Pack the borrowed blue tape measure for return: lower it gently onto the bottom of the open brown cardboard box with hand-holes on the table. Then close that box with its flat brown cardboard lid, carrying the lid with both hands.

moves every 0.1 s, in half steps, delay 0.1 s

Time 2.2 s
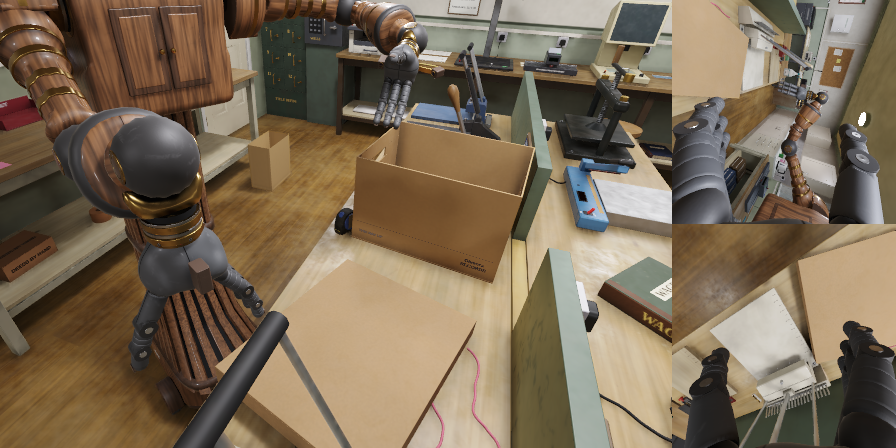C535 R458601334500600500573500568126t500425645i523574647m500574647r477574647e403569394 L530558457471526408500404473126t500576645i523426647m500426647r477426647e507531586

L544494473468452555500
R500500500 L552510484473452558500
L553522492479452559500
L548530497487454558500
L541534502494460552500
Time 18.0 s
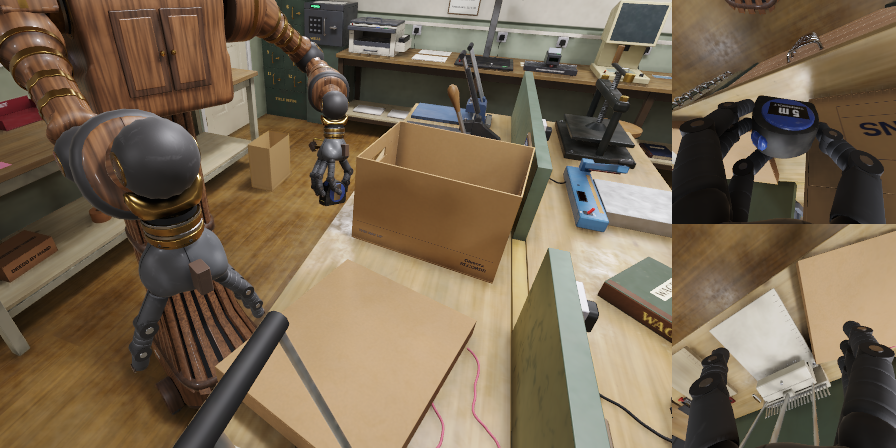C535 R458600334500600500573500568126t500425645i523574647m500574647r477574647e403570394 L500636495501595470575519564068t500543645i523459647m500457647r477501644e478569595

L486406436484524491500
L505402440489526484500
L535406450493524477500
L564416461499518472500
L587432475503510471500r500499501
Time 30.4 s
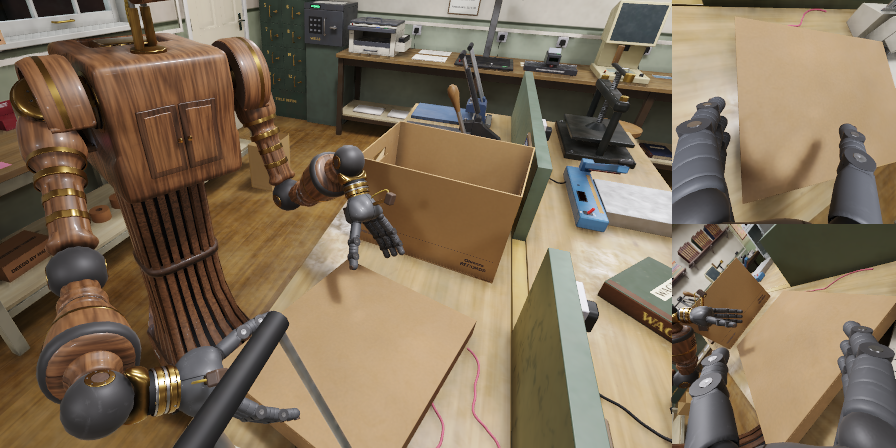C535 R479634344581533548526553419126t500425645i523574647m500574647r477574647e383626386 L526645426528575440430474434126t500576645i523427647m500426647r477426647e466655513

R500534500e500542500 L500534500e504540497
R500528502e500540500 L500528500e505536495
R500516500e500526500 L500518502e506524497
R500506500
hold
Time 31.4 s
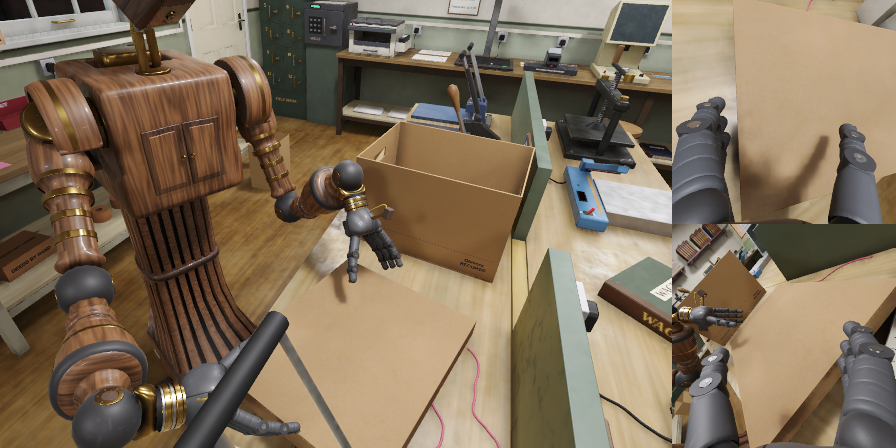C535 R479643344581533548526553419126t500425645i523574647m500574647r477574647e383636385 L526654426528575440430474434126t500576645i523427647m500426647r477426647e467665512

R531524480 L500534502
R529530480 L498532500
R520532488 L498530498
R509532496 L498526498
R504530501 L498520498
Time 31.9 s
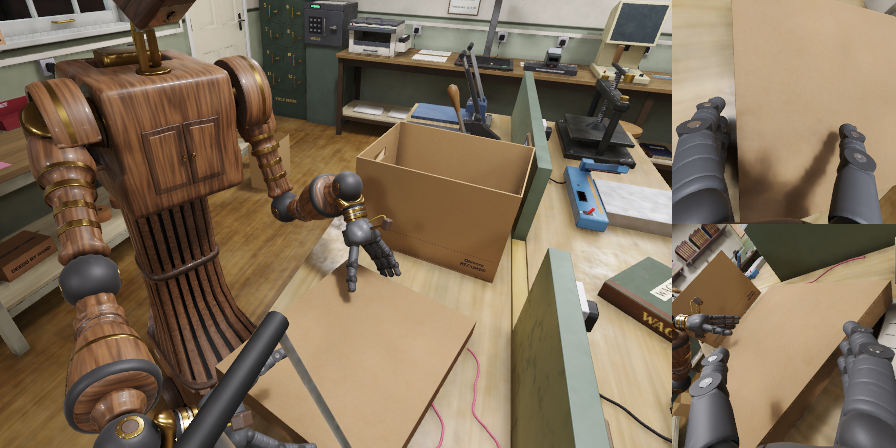C535 R485650339581532548527553419126t500425645i523574647m500574647r477574647e390627382 L526662427528575440430474434126t500576645i523427647m500426647r477426647e463667515

R503522504 L498516498
R505512507 L495510495
R506504509 L492502491
R506498509 L492498489
R506500509 L492498491
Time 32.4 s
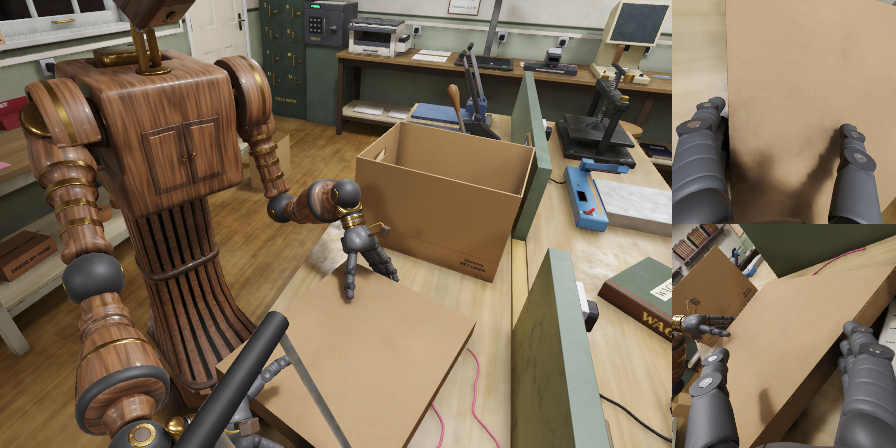C535 R487655340581533548526553419126t500425645i523574647m500574647r477574647e392627383 L525666425528575440430474434126t500576645i523427647m500426647r477426647e460668515

R506500509 L495500493
L495500495i500501500
R503502506m500497501r500497501
Rm500496502r500496502 Lm500502501r500503501
Rm500495502r500495502 Li500503501m500503501
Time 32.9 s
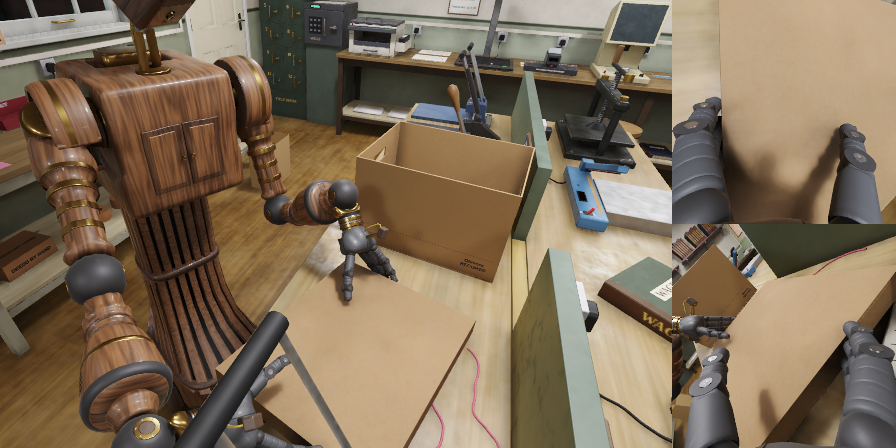C535 R488655341582533547526552419126t500425645i523574647m500577645r477577645e391628384 L524665424529575441430474434126t500576645i523424646m500424646r477424646e458668512

hold
R501498506m500494502r500494502 L500498498i500504501m500504501r500504501
R501486506 L499486496
R501472504504496499500m500494503r500494503 L499472496
R498464502504496497500m500493503r500493503 L497464496i500504502r500504502
R499464504504496497500 L498464498m500504502
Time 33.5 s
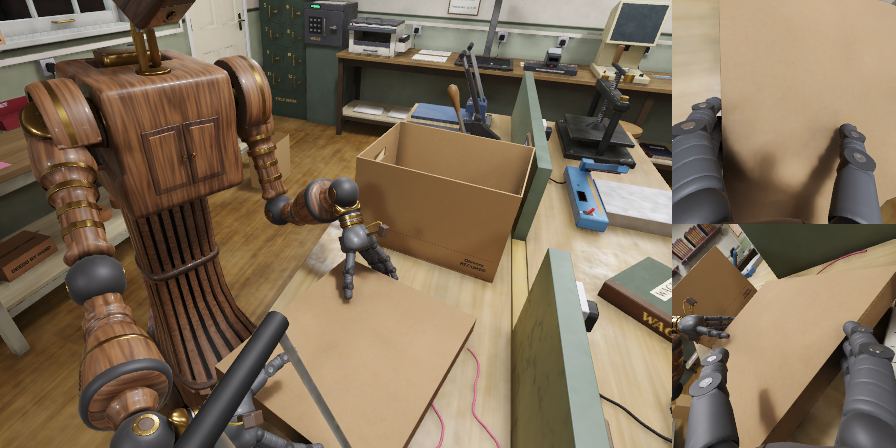C535 R488652341581533548526552419126t500424645i523574647m500576645r477576645e391628384 L524663424529575441430474433126t500576645i523425646m500425646r477425646e459667511

R499478504504496497500m500492503r500492503 L498476498i500505502
Li500505502m500505502r500505502
Rm500492503r500492503 Li500505502r500505502
Li500505502m500505502r500505502
R499496506 L499496496r500505502
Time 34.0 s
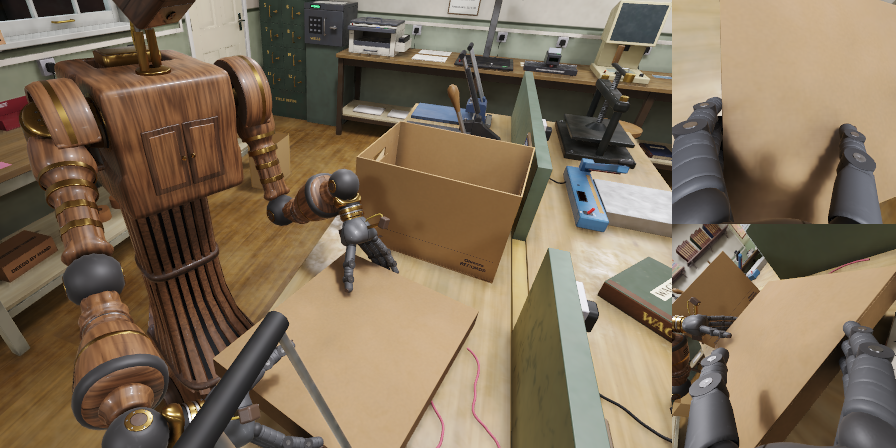C535 R487648341581532549527553420126t500424645i523574647m500575646r477575646e391627383 L524658424529575441430474433126t500576645i523425646m500425646r477425646e461666509

R491486508504498497500m500492503r500492503 L499486494498504500500i500505502m500505502
R482478510506500497500 L500476492498508500500r500505502
R468476514506506497500 L504474489498516500500i500505502
R455480519505510495500m500491503r500491503 L505478485498520500500
R442486526505514495500 L506486480498524498500m500505502
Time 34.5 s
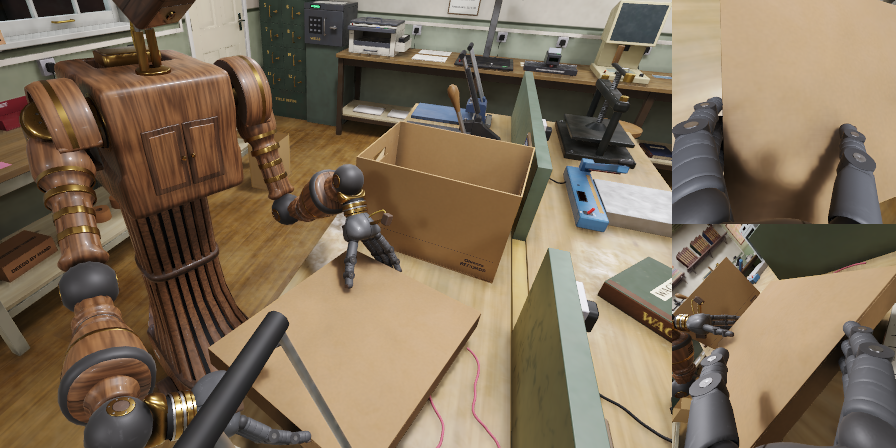C535 R482644342584531545524553419126t500424645i523574647m500575646r477575646e386633385 L525655423524575439425474439126t500576645i523426646m500426646r477426646e465665509

R437492531505518495500 L508492476498528498500r500506503
R433496535507520493500 L507496472498530500500
R432498538506520491500 L506496470498532500500
R433500542505522493500 L506496466498534498500i500506503
R435498543505522493500 L505496462496534499500i500505502m500505502r500506502
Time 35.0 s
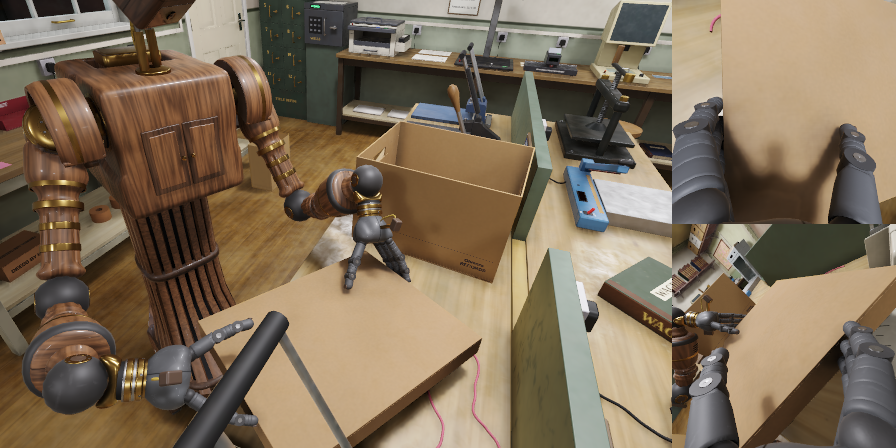C535 R464643348592527527509554416126t500424645i523574647m500574647r477574647e361652394 L527653416509575434412475459126t500576645i523426647m500426647r477426647e475660508

R437498545504520491500 L503498461496532499500
R442500548504520491500 L500498459498532498500r500506502
R444500549504522491500r500493502 L498498458498532500500i500505502
R446498549504522491500 L496496456498532500500
R451498550502520491500m500493502 L493496452498534500500
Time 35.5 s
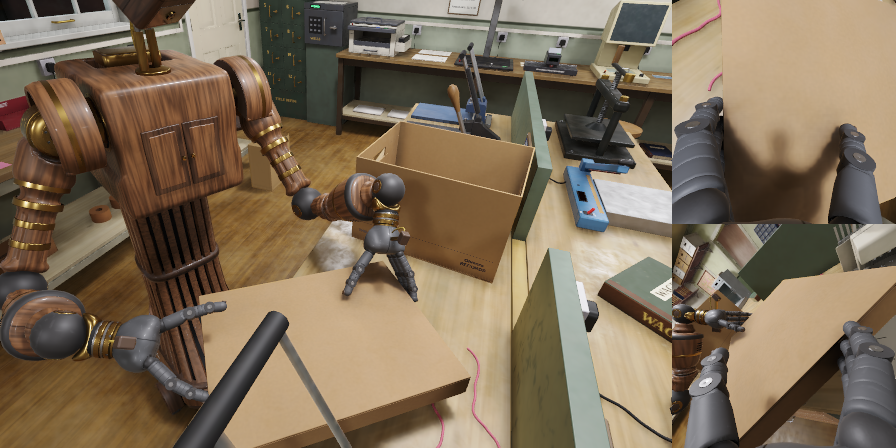C535 R447643359597522505492555417126t500424645i523574647m500574647r477574647e329657405 L528653406490574434404475486126t500576645i523426647m500426647r477426647e482654500

R453500552502520489500 L491496451498534498500
R457500553502522489500 L490498449498532498500
R460500555502522491500 L486498450498532500500m500505501
R464500554502522491500 L484496450498532500500i500505501r500506501
R470498555500520490500m500493503r500493503 L482496448498532500500
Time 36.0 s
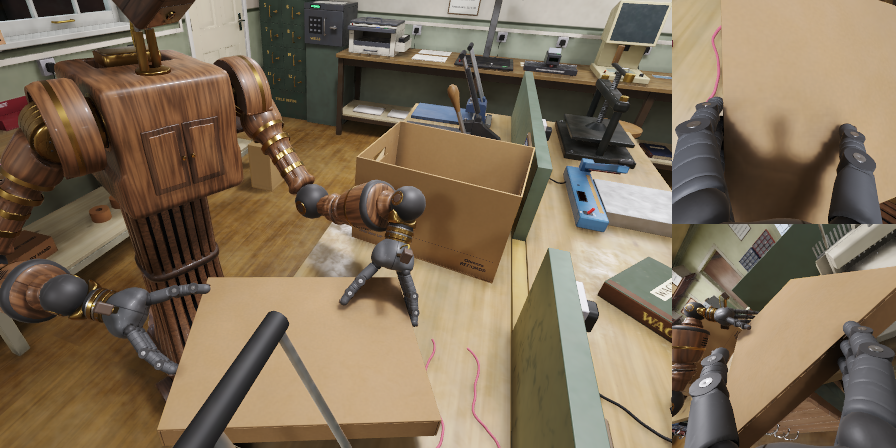C535 R434643371597517483476556421126t500424645i523574647m500574646r477574646e303650416 L526653394472574439404476514126t500576645i523426647m500426647r477426647e486644487

R472498554500520490500 L480498447498532500500i500505501
R474498554500522490500r500493503 L477498445498532500500r500506502
R477500551498520490500 L474500448498532500500
R481504549498518492500 L472504452498530500500r500506503
R485516540498512492500 L474518458498524500500m500506503
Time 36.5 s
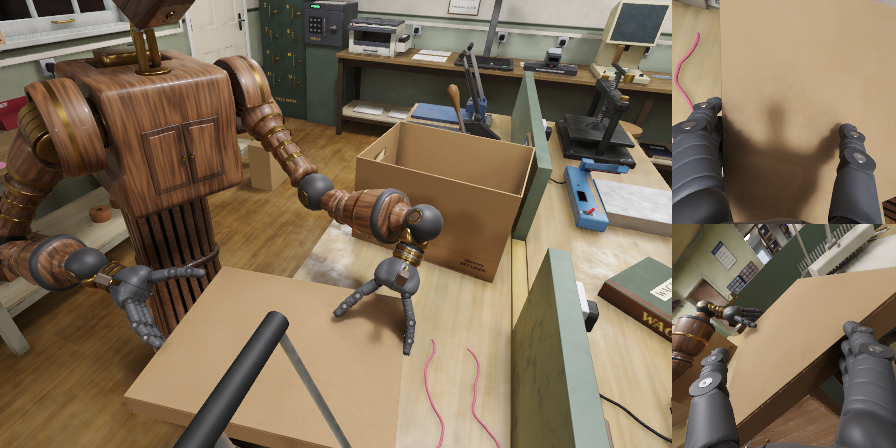C535 R426645385592512462462556427126t500424645i523574647m500575646r477575646e296653441 L522653380457574448411477540126t500576645i523425646m500425646r477425646e490629474

R489530529498506490500m500492503 L479532467498518500500i500506503
R493538516498502492500m500492503 L484540481498512500500r500507503
R498538502 L488540492i500507503
R502530498m500492503 L491534498r500507503
R504522497 L492526500
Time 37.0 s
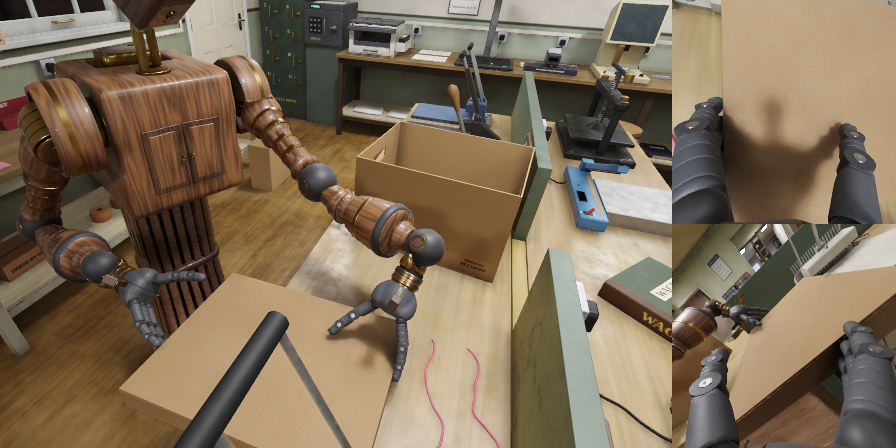C535 R423654390589509456459557429126t500424645i523574647m500574647r477574647e302656467 L519662374452573452416478550126t500576645i523426647m500426647r477426646e491618467

R504512497 L492516500m500506502
R504502497 Li500506502
R500498500 L496504499
R494498503 L503504495
R491494504 L509492494r500506502
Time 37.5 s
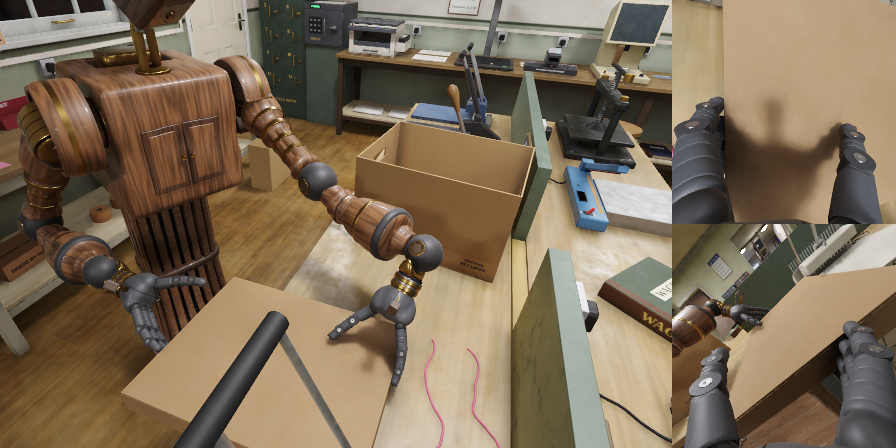C535 R422657390589508456459557429126t500424645i523574647m500572648r477572647e302655468 L519665374452573452416479550126t500576645i523428647m500428647r477427647e491618467

R488490502m500496501r500496501 L515470495i500503501
R488480502r500499500 L514456497i500499500m500500501r500502500
R491470504m500503499r500505499 L506454499i500496499m500496499r500497499
R494462503500500498500m500506498r500506498 L500464500i500495498r500495498
R498458500m500506498r500505498 L500474500m500497498r500495498
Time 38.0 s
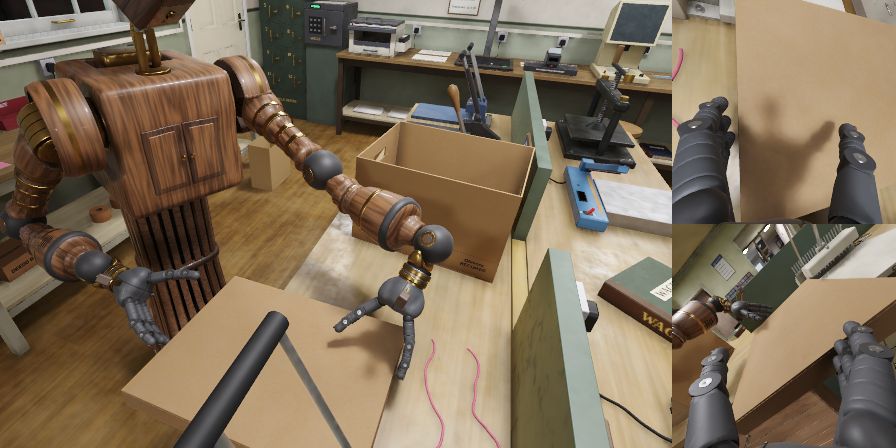C535 R419652391590507457461558428126t500424645i523574647m500569649r477571648e295651463 L522656373452573452417478550126t500576645i523429648m500429648r477431648e494608465

R500466500 L500488502
R500476500 L500496500r500498499
R500486500
R500494500 Lm500499500
hold
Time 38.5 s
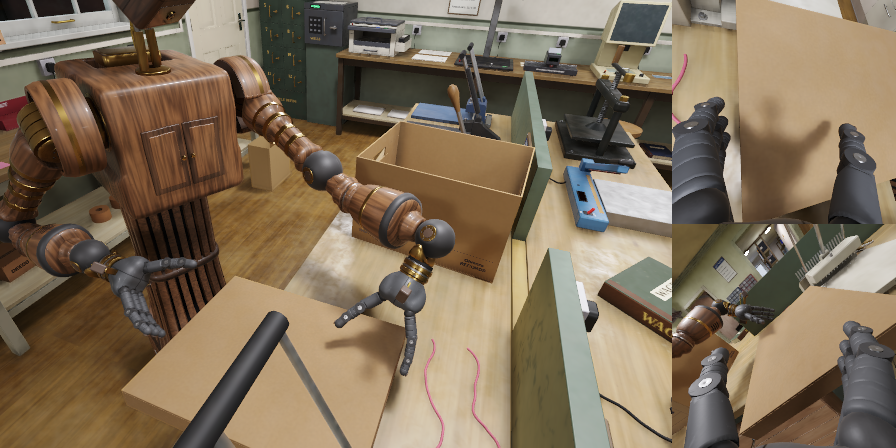C535 R420645391590507457461558428126t500424645i523574647m500573647r477574647e292650458 L522654373451573452417478550126t500576645i523426646m500427647r477426646e494609465

hold
Lt500495500i500505500m500506500r500506500
L500498500t500488500i500512500m500512500r500512500
Li500512500m500511500r500512500
Lt500491499i500511500m500511500r500511500
L500498502t500493499i500511500m500511500r500511500
Lt500494499i500512500m500511500r500512500
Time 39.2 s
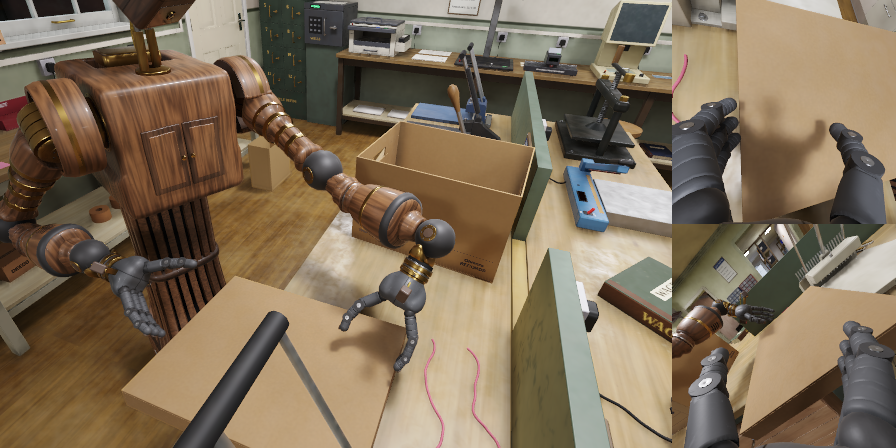C535 R420645391590507457461558428126t500424645i523574647m500573647r477574647e292650458 L522654373451573452417478551106t500563646i523440647m500440647r477441647e494609465

Lt500493500i500511500m500511500r500512500
Lt500493500i500511500m500511500r500512500
Lt500492500i500512500m500511500r500512500
Lt500491500i500512500m500511500r500512500
Lt500490500i500512500m500512500r500512500
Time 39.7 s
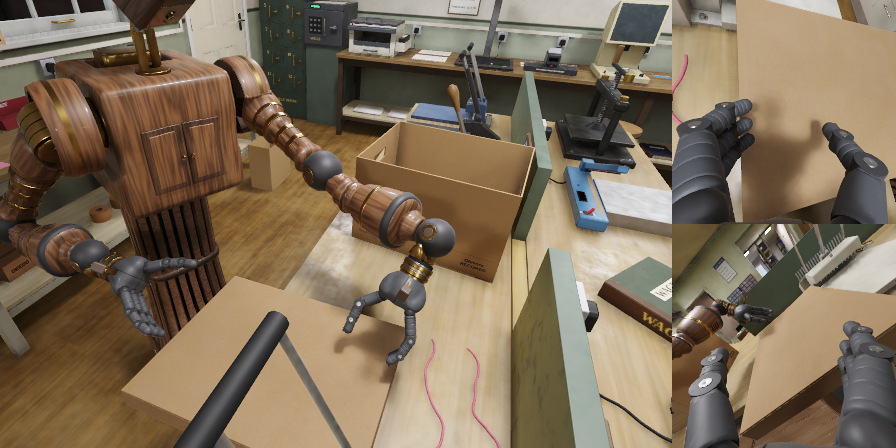C535 R419645391590507457461558428126t500424645i523574647m500573647r477574647e292650458 L522654373451573452417478550080t500554645i523458647m500457647r477459647e494609465

Lt500490500i500512500m500512500r500512500
Lt500490500i500505500m500510500r500505500
Lt500490500i500505500m500505500r500505500
Lt500489500i500503500m500504500
Lt500488500
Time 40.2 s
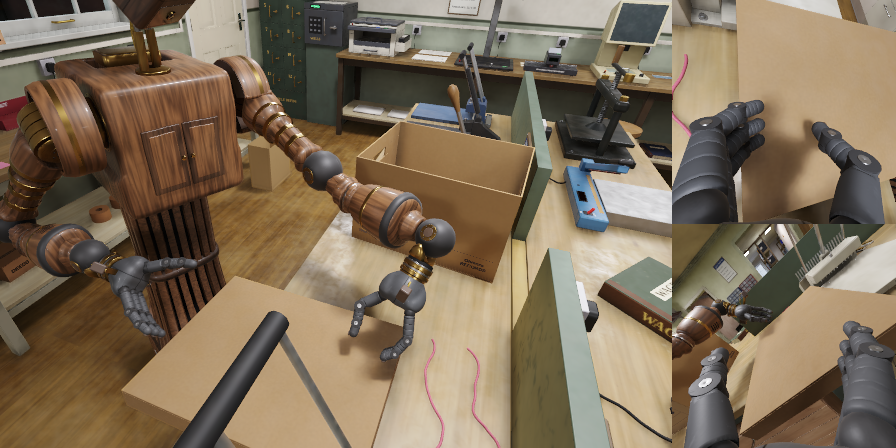C535 R419645391590507457461558428126t500424645i523574647m500573647r477574647e292650458 L522654373451573452417478550054t500541645i523469647m500470647r477470647e494609465

Lt500498499m500503499r500502499
Lt500492498i500506499m500506499r500505499
Lt500498500i500501500m500501500r500501500
Lt500491498i500504499m500503499r500503499
Lt500497500i500498500m500497500r500498500
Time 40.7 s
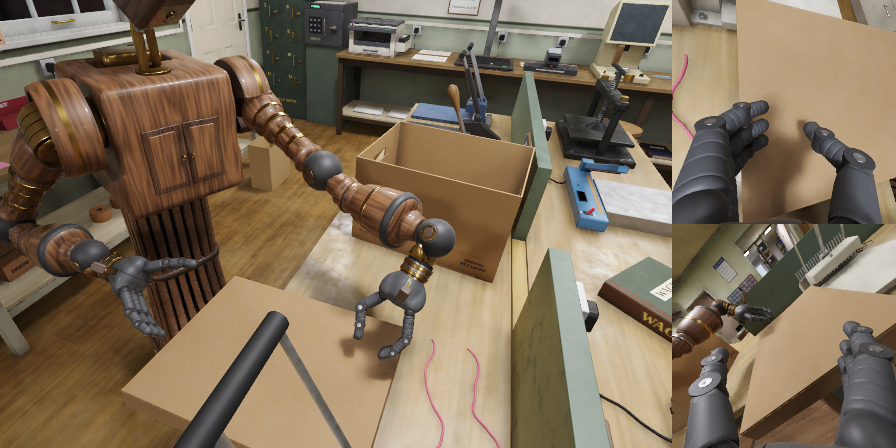C535 R420645391590507457461558428126t500424645i523574647m500573647r477574647e292650458 L522654373451573452417478550040t500532645i523474647m500475646r477474646e494609465

hold
Lt500501501r500497501
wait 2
R500498500 L500498500
R500492500e500492498 L500492500e502486498
R500482500e500480500 L500480500e502476498
